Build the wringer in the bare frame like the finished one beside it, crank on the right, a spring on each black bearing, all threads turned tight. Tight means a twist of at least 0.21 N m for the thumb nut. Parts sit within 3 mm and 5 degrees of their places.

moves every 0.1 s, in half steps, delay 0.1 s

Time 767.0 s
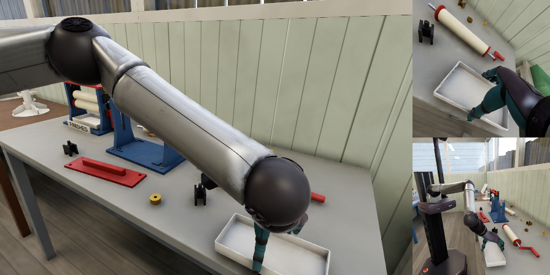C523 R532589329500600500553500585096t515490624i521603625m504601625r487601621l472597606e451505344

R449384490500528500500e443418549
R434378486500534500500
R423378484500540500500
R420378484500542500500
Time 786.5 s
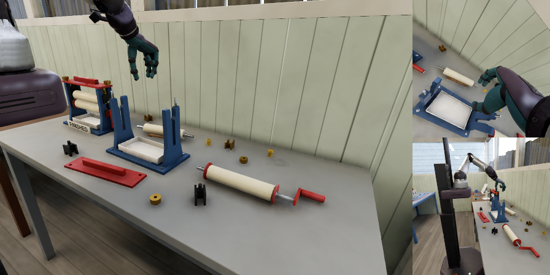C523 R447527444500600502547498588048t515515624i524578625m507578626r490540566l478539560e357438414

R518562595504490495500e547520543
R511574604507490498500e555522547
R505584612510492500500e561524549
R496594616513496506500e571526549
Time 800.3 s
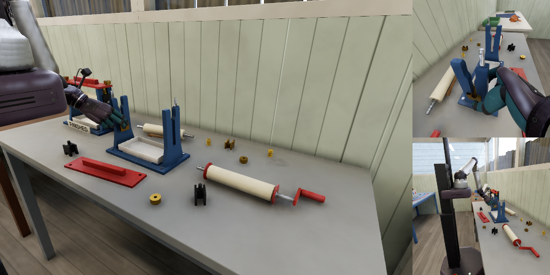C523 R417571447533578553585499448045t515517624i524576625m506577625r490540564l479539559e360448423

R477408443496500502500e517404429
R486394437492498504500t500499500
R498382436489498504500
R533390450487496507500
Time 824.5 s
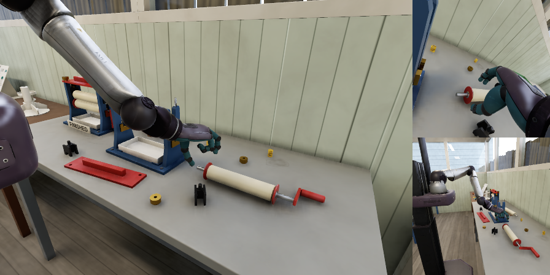C523 R500576392528595517580467550062t515508625i524585626m506585625r490540566l479539560e405476383

R569512476469464488500e560532515
R568512473469466488500e560532512
R567510472470468489500e558538508
R563508474472470490500e552536506
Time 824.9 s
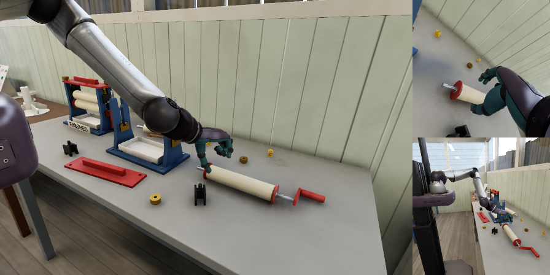C523 R511579388532595506566473570062t515508625i524585626m506585625r490540566l479539560e415481385

R550506479478476492500e540528504
R537504483485482493500e534518502
R524504489491488495500e522512502
R515502491e512508502
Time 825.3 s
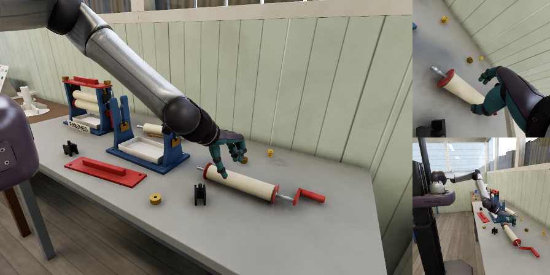C523 R520580385536593498554481582062t515508625i524585626m506585625r490540566l479539560e422486386

R509500495497496497500
hold
hold
hold
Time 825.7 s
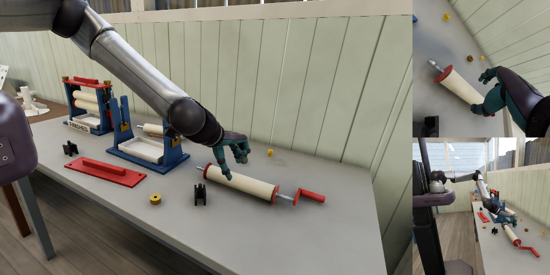C523 R522580384538593497551482584062t515508625i524585626m506585625r490540566l479539560e423487386

hold
R507514495
R513530493498500499500t500503500i500497500m500497500
R519544492t500508500i499497500m500496500l500500499
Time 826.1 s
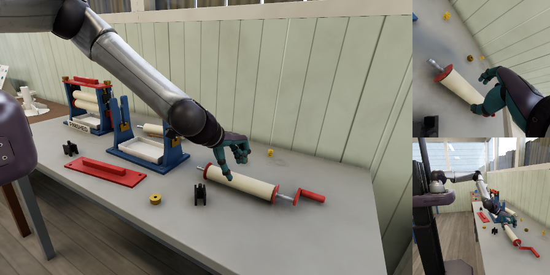C523 R522581384538592497551482584062t515509625i524585626m506585625r490540566l479539560e424488386

R522548492t500503500i500497500m500497500l500501500
R522548495t500509499i500496499m500495499r500500499l500500499
R519544495t500498500i500499500m500499500r500500501l500500501
R514530496i500501500m500501500r500500501
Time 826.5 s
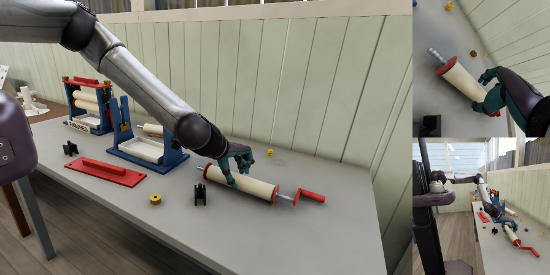C523 R526589383538592496550483585049t515516624i524580625m506580625r490540565l479539559e427494386

hold
hold
hold
hold
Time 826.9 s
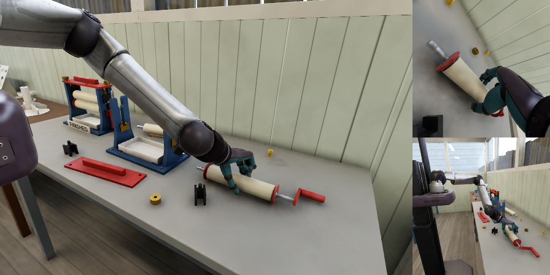C523 R527592383538592496550482585055t515512625i524582625m506582625r490540566l478539560e429497385

Rt500505500i500495500m500495500
hold
Rt500505500i500495500m500495500
Rt500504500i500495500m500495500
Rt500504500i500495500m500495500
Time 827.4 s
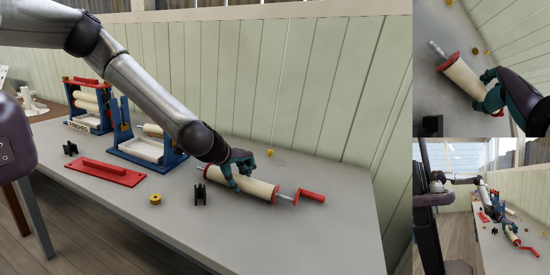C523 R527592383538592496550482585045t515517625i524577625m506576625r490540566l478539560e429497385

Rt500504500i500495500m500501500
Rt500500499i500499500m500499500
Rt501511498i499495499m500494499r500500498l500500498
Rt502523495i499489498m500488497r500500497l501500497
Rt502531491i498485496m499486495r500500497
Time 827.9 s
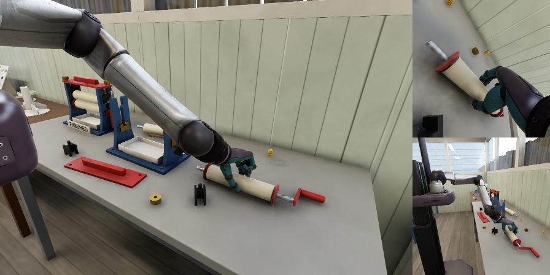C523 R527592383538592496551482585039t515520624i524573625m506574625r490540565l478539559e429497385

Rr500500497l501501497
Rt502530491i498484496m499485495r500500497
Rr500500497l500500498
Rr500500497l500500498
hold
Rr500501497l500501498
hold
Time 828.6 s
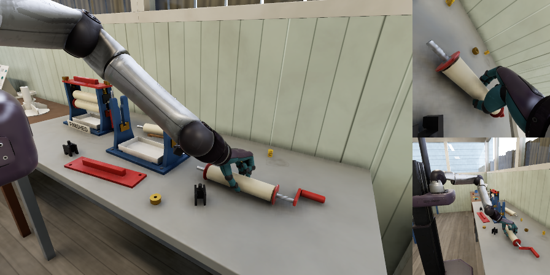C523 R527592383538592496550482585037t515521624i523572625m506573625r490540559l479540553e429497385

hold
Rr499501498l500501498
R500496500
Re497504500
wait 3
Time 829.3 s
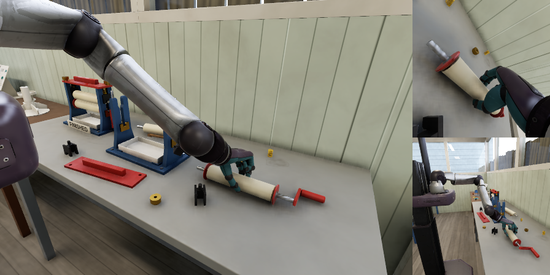C523 R527592383538592496551482584037t515521624i523572625m506573625r490542556l478541551e429498385

hold
R497472497
R493448497
R474422494500500500500e471432505
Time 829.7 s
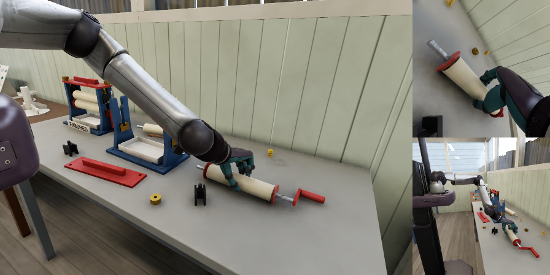C523 R527591383538592496550483585037t515521624i523572625m506573625r490542556l478541551e429498386

R449408490499500502500
R420410484
R399416482e404416489
R386422482499500502500e385424479
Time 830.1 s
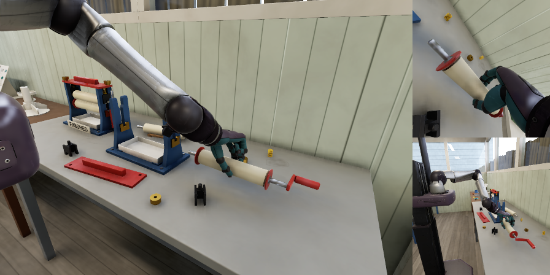C523 R518577382538592496550483585037t515521624i523572625m506573625r490542556l478541551e422486386

R382424487e379420469
R382424497497500500500
R383426511
R385426525496500502500
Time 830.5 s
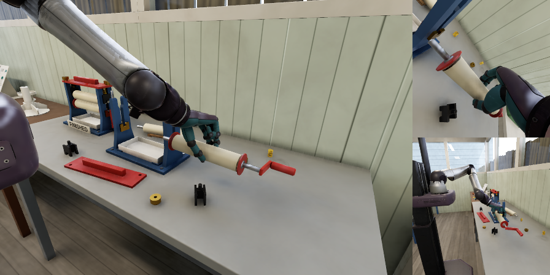C523 R500565381538592495551484585037t515521624i523572625m506573625r490542556l478541551e403473382

R387426535t501530490r500501500
R389426544e403390401
R393426552496500502500e415396392
R396428562e432402391
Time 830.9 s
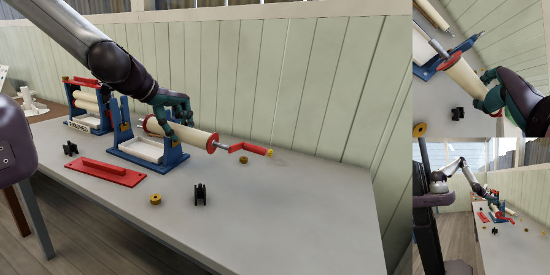C523 R482554387537593494551486585037t515521624i523572625m506573625r490542556l478541551e386455369

R399428567e455408394
R401430572499500502500
R404432577499500502500
R406436584496500502500
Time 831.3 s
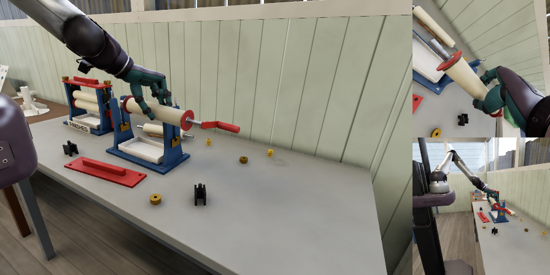C523 R465543398536593492551487585037t515521624i523572625m506573625r490542556l478541551e376440353

R411440590
R423448602
R435460612497498500500
R454480620
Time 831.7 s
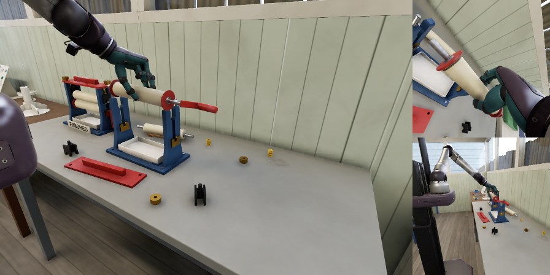C523 R453536411536593491551489585037t515521624i523572625m506573625r490542556l478541551e376431344

R473500619497498503500
R486530594
R495552560499500502500
R499556527
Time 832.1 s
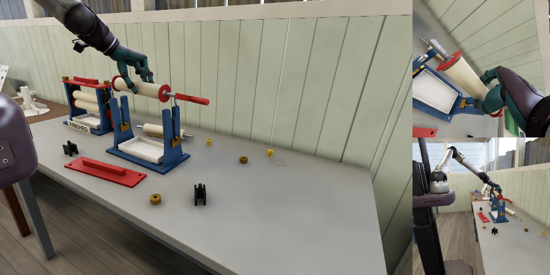C523 R447536431535593489550491586037t515521624i523572625m506573625r490542556l478541551e381434351

R500548510
R500532500t500530491i499485496m500485495
R501520498
R500510497
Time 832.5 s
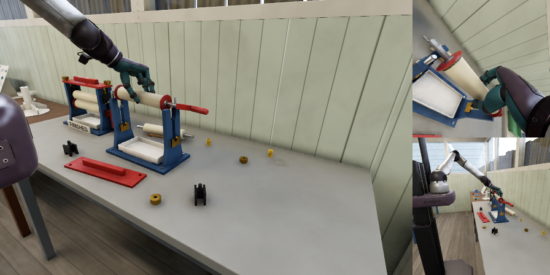C523 R447544434535593489551492586037t514521624i524572625m506574625r490542556l478541551e380441357

R500504497
R500500497
hold
hold
